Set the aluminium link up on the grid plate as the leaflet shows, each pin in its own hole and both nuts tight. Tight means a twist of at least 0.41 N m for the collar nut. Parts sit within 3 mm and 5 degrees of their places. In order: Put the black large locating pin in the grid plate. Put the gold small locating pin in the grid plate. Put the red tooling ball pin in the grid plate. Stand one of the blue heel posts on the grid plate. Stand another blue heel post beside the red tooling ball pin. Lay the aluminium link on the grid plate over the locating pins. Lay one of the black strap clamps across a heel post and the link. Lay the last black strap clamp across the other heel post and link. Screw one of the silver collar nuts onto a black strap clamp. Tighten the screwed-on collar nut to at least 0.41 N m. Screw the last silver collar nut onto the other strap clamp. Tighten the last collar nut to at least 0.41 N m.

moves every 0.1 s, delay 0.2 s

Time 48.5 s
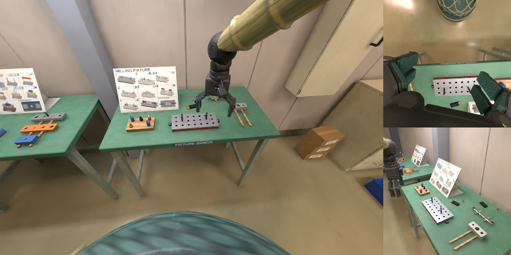C544 R523592366501600500403501524112e580467283

hold
B503500504
B512500515
B523501529
R499502504 B534501543
R498502504 B543502553
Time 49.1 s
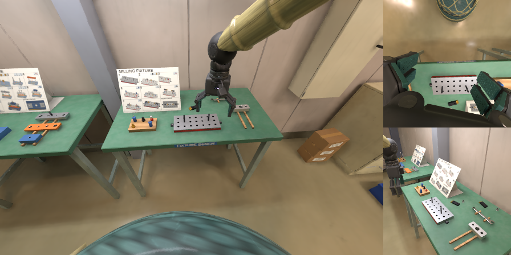C544 R523591366500600501403500524112e580467284

B550503563
R498500501 B555503568
B558504570
B558504572
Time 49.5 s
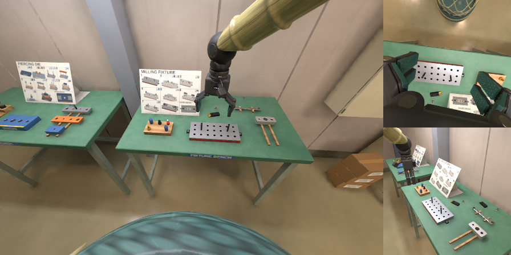C544 R523592366501600500403501524112e581467278

B555503567
B550503560
B542502552
B532501538
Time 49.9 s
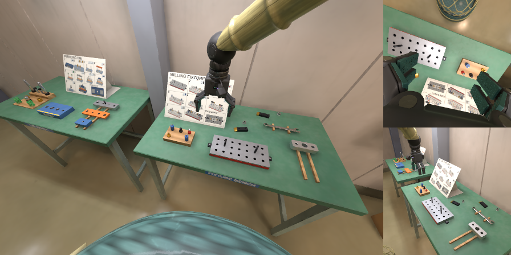C544 R523592366501600500403501524112e581467279

R500499497 B522501526
R501498496 B510500513
R502498497
R501498497
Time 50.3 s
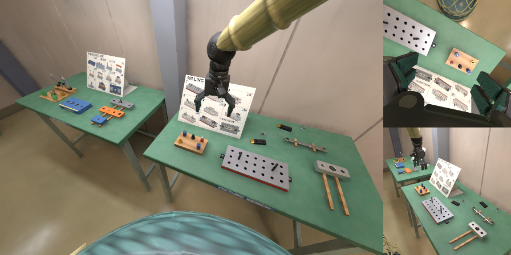C545 R523592365501600500403501524112e580467282

hold
hold
hold
hold
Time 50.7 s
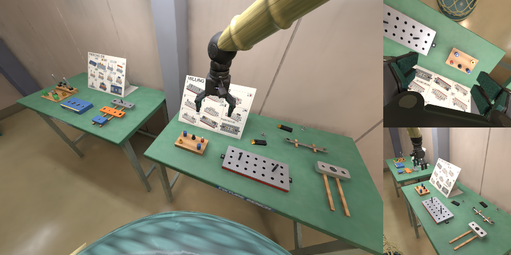C544 R523592366501600500403501524112e580467282

hold
hold
hold
R498505502500496500460
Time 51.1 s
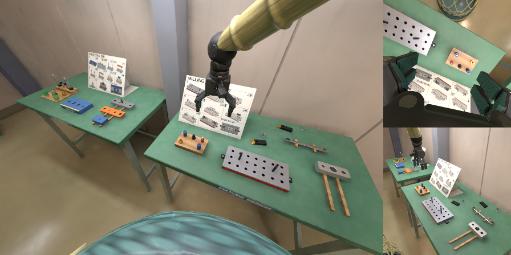C544 R523592366501600500403501524112e580467283

R495511505500490500460
R491521510500482500460
R488530515500475500460
R485536518500469500466
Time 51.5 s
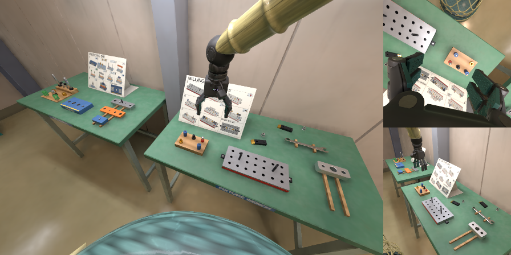C544 R521597368501600500400501509072e581470289

R483538519500467500500e507534542
R483539518500466500500
R483540519501465501500
R483540519501465501500
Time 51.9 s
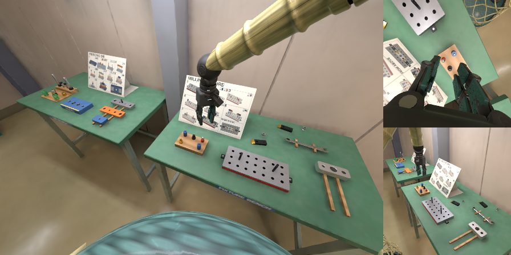C544 R513615377501600499411501454039e583485306

R483539519501465500500
R484537518500466500500e502540533
R486534515500469501500
R491529511501479501500
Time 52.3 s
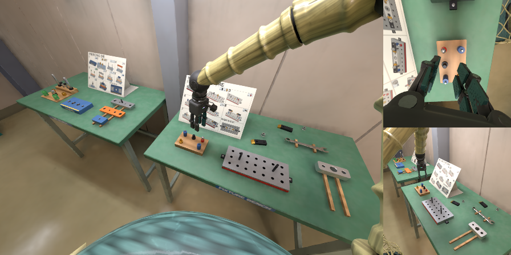C544 R507630384501600499441500419039e583502322

R494524507501489501500
R496520503501495500500
R499516501
R500509500
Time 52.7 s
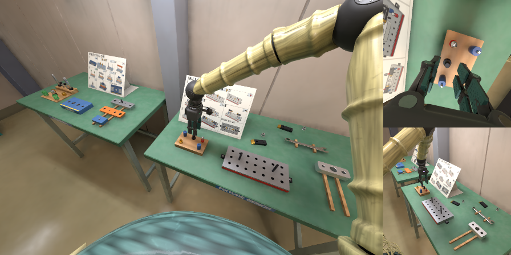C544 R504642388500600499460500408039e582512330

hold
hold
hold
hold
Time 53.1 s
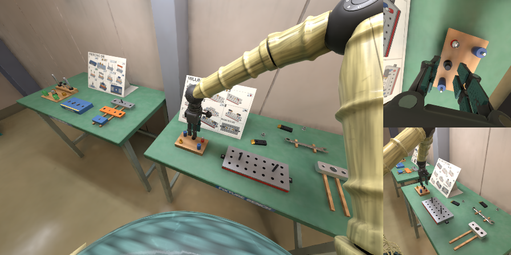C544 R504644388500600500460500408039e581513330

R499506500e501506503
R498513500
R498519500
R498521499
R499517499
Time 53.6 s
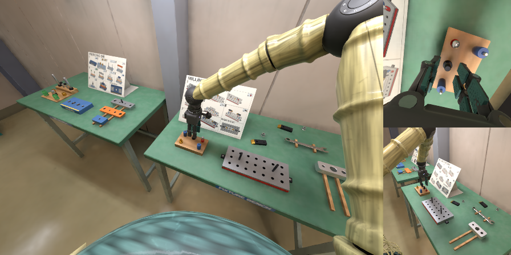C544 R503648388500600500460500408039e580516332

R500511500
R500506500
hold
hold
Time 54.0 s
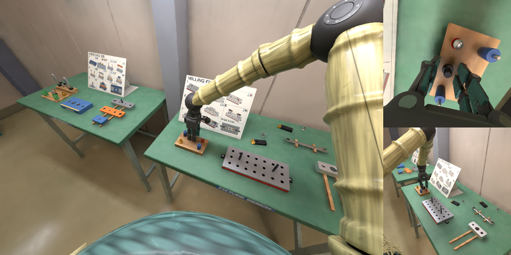C544 R503654388500600500460500409039e578518334

R500499500500500500477
hold
R500500500
hold
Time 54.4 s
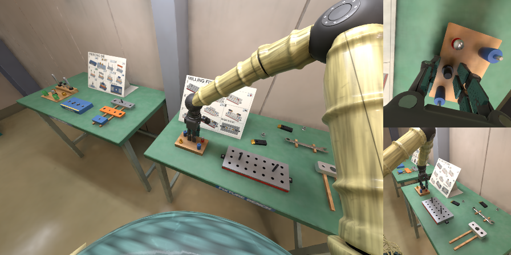C544 R503655388500600500460500409027e578518334

hold
hold
R500500500500500500491
hold
hold
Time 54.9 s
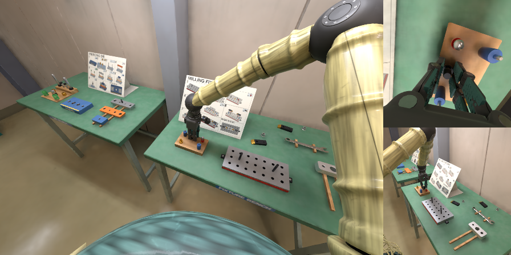C544 R503655388500600500460500409021e578518334

R500493500
R500483499
R503472498e511486490
R507466496e516483487
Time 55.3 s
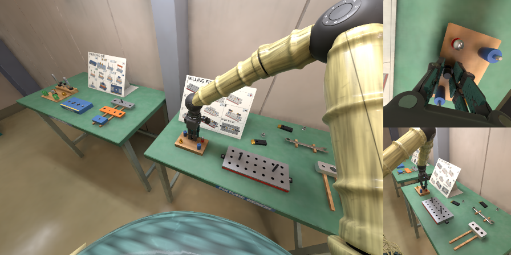C544 R503653387500600500460500408021e579516332

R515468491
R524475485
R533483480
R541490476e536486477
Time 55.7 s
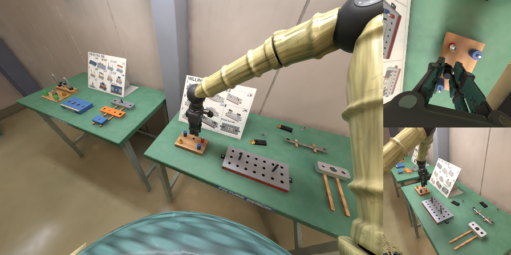C544 R508640385500600500459500409021e587508325

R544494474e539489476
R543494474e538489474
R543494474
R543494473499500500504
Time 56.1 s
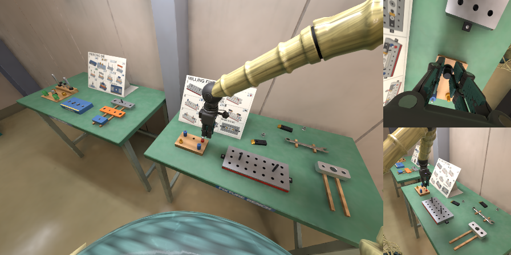C544 R526635374500600501460500409021e603502314

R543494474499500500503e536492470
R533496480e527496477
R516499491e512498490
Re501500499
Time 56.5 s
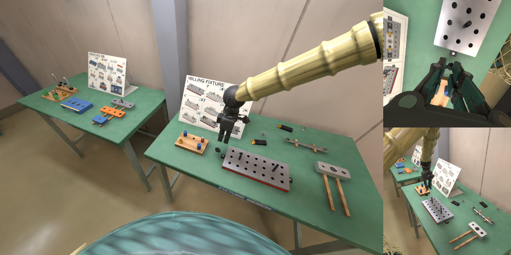C544 R545632363499600500460500409016e618498302

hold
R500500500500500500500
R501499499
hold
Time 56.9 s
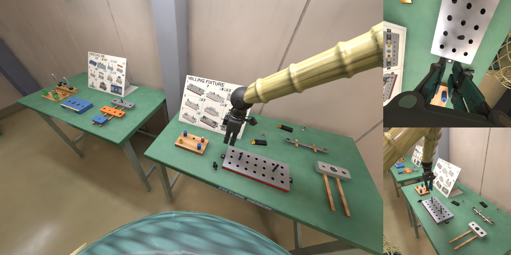C544 R547632362500600500460500409016e619498301

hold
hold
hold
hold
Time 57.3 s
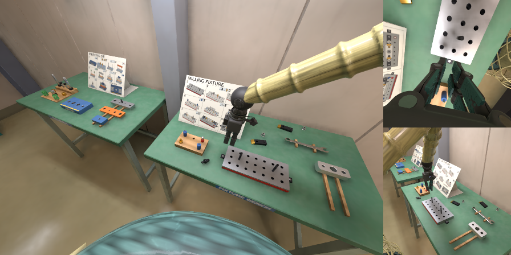C544 R547632362499600500460500409016e619498301

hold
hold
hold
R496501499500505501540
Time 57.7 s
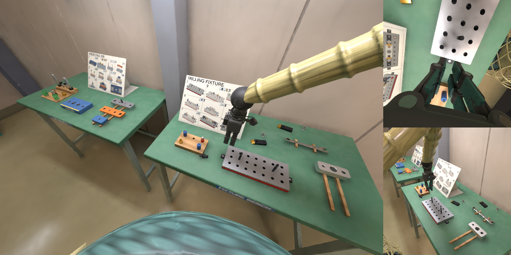C544 R547632362499600500460500409016e619498301

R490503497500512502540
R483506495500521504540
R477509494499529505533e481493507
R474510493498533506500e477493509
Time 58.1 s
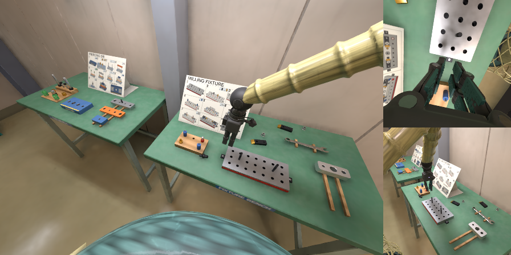C544 R544633361497600500448499414039e615496302

R474510493497534506500e474491508
R474510493496534506500e473491508
R474510492496534507500e472492508
R476510493495534507500e473493507
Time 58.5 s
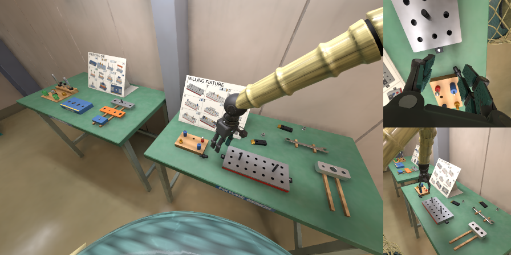C544 R532639358487599501411489456060e603493306

R478510494494532506500e475496507
R481512495495525505500e478500509
R487515496497516503500e482503510
R493516498499508502500
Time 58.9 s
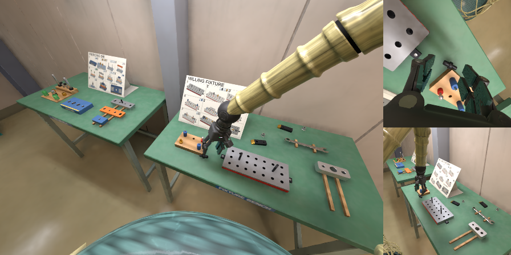C544 R522644355479598501402479502060e591491310

R497515499
R499509499
hold
hold
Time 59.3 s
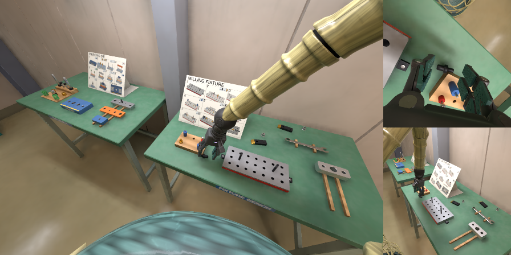C544 R520650354477597502403477509060e587493313

hold
hold
R499504501500499500500
R498508501500498500500
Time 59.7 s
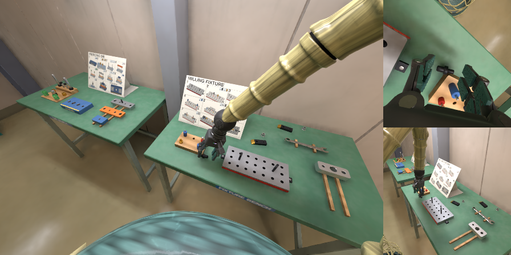C544 R520650354477597502403477509060e587493314

R498511501500498500500
R497511501
R497512500500499500500
R497511500
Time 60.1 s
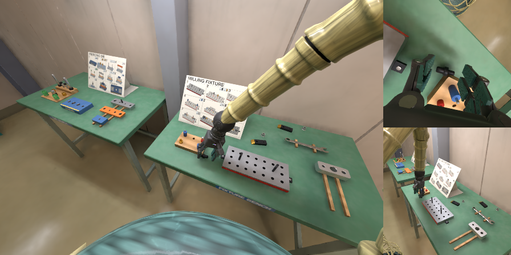C544 R519653355477597501403477506060e585496317

R497510500
R498508500
R499505500
hold
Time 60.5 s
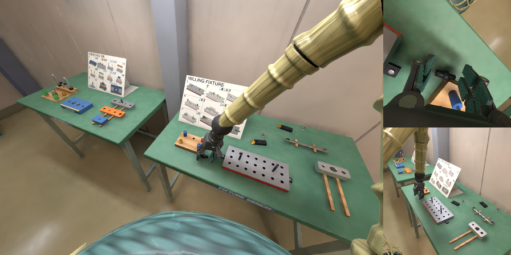C544 R518658355477597501403477505060e582498320

hold
R500500499500500500478
hold
hold
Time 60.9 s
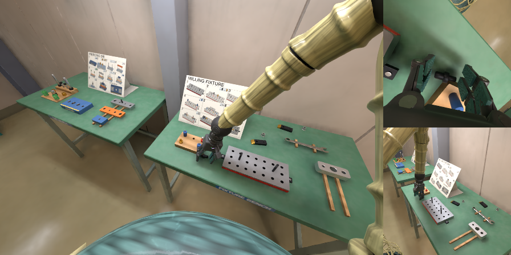C544 R518659355477597501403477505060e582499320

hold
hold
hold
R499491500500500500490
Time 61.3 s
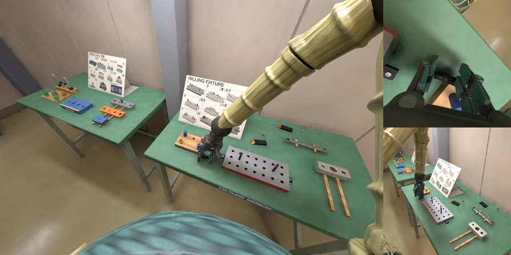C544 R518659355477597501403477505046e582499320

R500482499500500499500
R502476492500500495500
R503476483499500490500
R504491476499500486500e447472484
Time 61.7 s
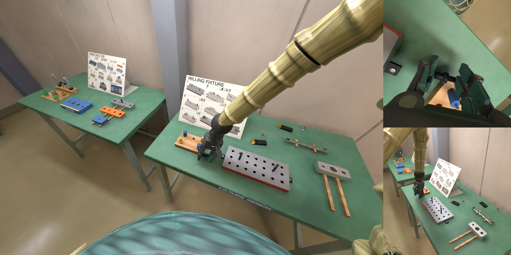C544 R518651352482598501402482506046e580493315

R506508473499500484500
R505517482499500489500
R503517492
R502513498
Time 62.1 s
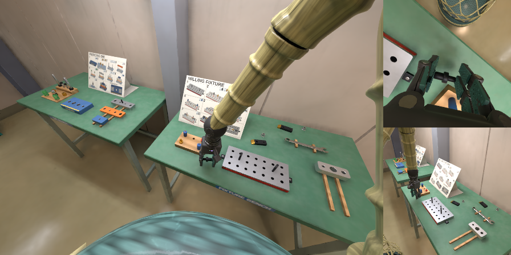C544 R521654344499600500400499506046e557485311

R501507500500500500500
R499505500
R499505500
hold
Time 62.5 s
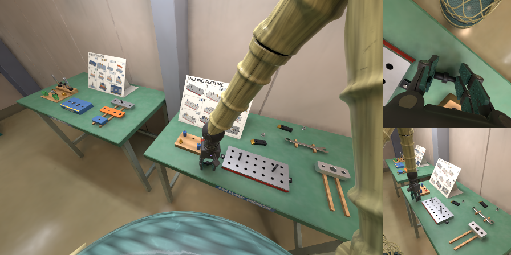C544 R521659343500600499400500506046e553488314

hold
hold
hold
hold
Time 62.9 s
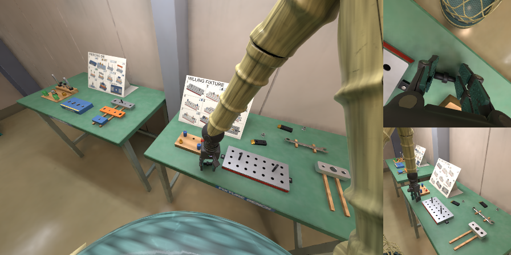C544 R521659343500600500400500506046e552488314

hold
R500500499500500500514
hold
hold
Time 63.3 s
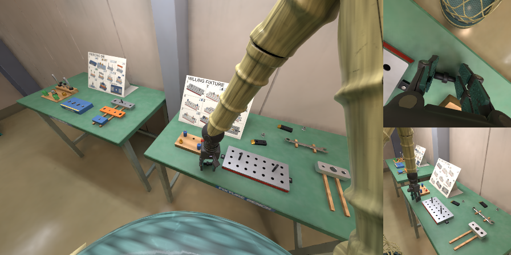C544 R521659343500600499400500506047e552488314

hold
R500496500
R500488500
R501481501500497500478
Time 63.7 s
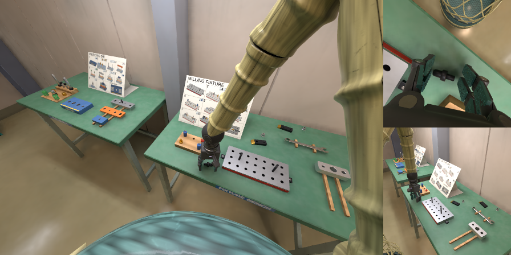C544 R521658343500600499400500506060e552488314

R502478502500492500500
R502482502500483501500e533494493
R503490502500472502500e540503500
R503496503501465502500e541510505
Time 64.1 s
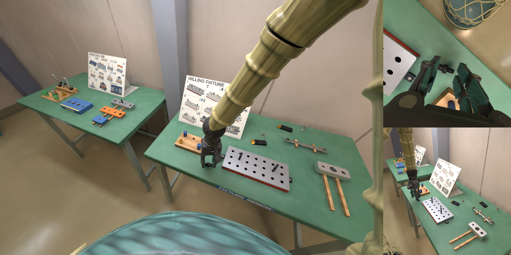C544 R522649344499600500401499486038e562484310

R503499503501463502500e541513506
R503499503501463502500
R504499503501463502500
R504499503502464502500
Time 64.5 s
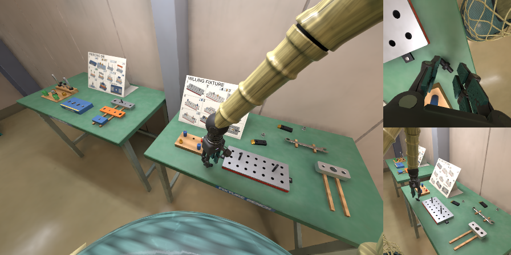C544 R523649345497600500419497441038e580489312

R504500503502464502500e537518504
R503500502502464502500e537520504
R502500502503464502500
R502503502502470501500e524517504
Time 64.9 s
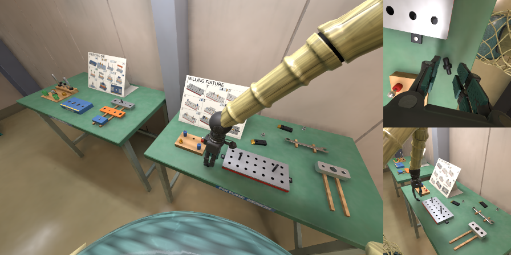C544 R525648346494600500463498407038e596497313

R503507502501482500500
R502507502501492500500
hold
hold
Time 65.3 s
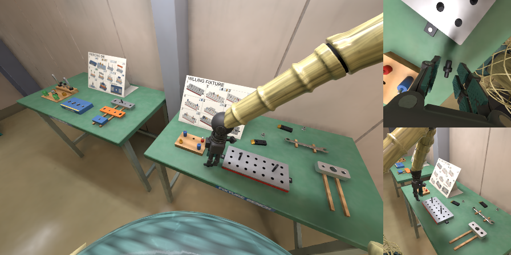C544 R526651347493600500493500400038e603502315

R500500499500500500500
hold
R500500500
hold
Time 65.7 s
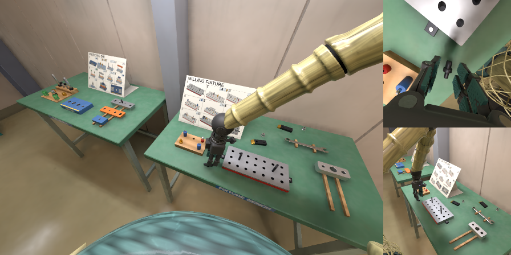C544 R526651347493600500494500400038e603502315

hold
hold
R497498500500499503500
R494496499500497505500
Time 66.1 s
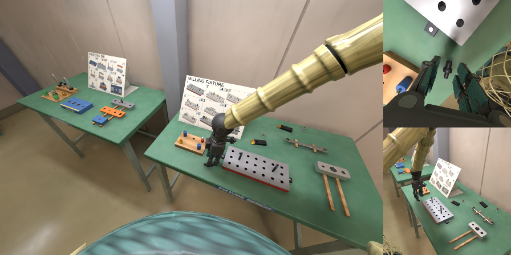C544 R526651347493600500494500400038e603502315

R490494498500495509500
R488494497500494512500
R491499498500496509500
R495504499
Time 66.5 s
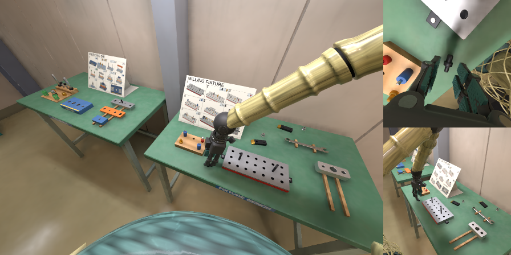C544 R521649346479598499501499400038e613507314

R496504500
R498501500500500501500
hold
hold
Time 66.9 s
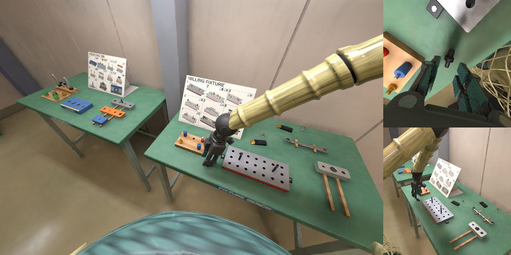C544 R521650346478597499502499400038e615510314

hold
hold
hold
hold
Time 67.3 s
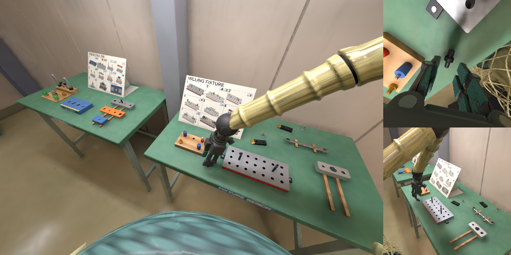C544 R521650346477597499502499400038e615510314

R499505500501500499500e497502503
R498509500e494502505
R498511499e492502507
R498511500
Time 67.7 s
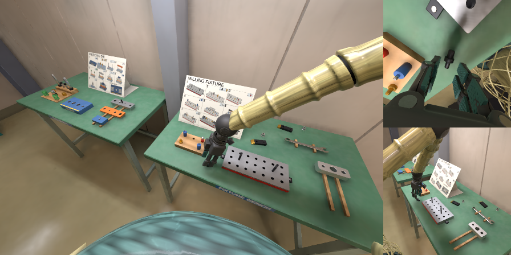C544 R520652346478598500502500400038e613510315

R497512500
R497512500
R497510500
R498508500
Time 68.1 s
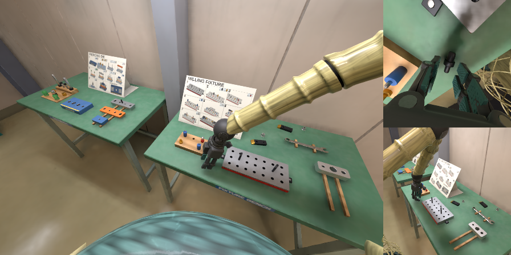C544 R519657346478598500502500400038e609512319

R499505499
hold
hold
R500499500500500500478
